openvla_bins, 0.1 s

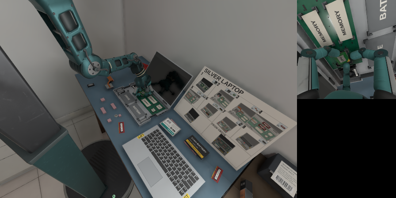R -46 -31 870, -11 68 73, -97 -24 7, 33, tips 0 -28 136, 17 10 133, -24 14 137. Base. Camera 1419, 8 -69 -72

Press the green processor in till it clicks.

128 128 128 128 128 128 53 128 125 129 128 128 128 126 130 130 128 128 128
